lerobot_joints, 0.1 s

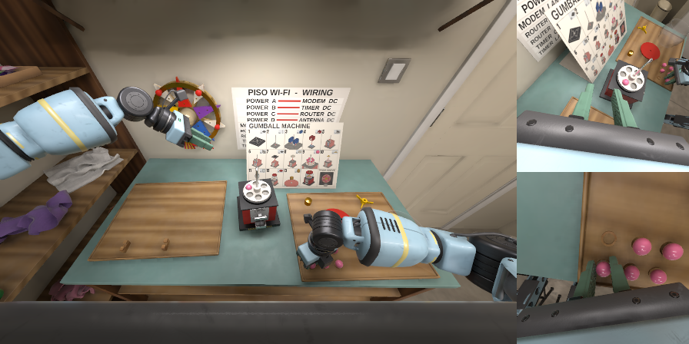R joints 64 43 -86 118 57 -85 51, 318 -173 22, -4 -1 -100, 41 -91 0, 23. L joints 104 45 -92 82 120 -53 -43, 589 165 305, 24 -67 -70, -94 -34 0, 30. Torso joints 499. Base. Head 0 44. Camera 120 0 628, 72 0 -70, 0 -100 0
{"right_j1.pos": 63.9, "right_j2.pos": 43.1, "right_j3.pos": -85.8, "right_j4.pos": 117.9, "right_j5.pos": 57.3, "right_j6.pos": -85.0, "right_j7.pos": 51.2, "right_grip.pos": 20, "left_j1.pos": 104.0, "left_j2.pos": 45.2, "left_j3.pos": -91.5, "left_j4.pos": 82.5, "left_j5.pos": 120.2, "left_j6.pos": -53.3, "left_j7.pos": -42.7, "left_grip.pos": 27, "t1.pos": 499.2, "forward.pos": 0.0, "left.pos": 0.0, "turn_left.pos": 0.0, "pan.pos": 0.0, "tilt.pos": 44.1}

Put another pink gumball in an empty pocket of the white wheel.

{"right_j1.pos": 65.2, "right_j2.pos": 43.6, "right_j3.pos": -84.7, "right_j4.pos": 119.5, "right_j5.pos": 59.2, "right_j6.pos": -86.9, "right_j7.pos": 51.6, "right_grip.pos": 16, "left_j1.pos": 104.0, "left_j2.pos": 45.2, "left_j3.pos": -91.5, "left_j4.pos": 82.5, "left_j5.pos": 120.2, "left_j6.pos": -53.3, "left_j7.pos": -42.7, "left_grip.pos": 27, "t1.pos": 499.2, "forward.pos": -0.2, "left.pos": 0.0, "turn_left.pos": 0.0, "pan.pos": 0.0, "tilt.pos": 44.1}
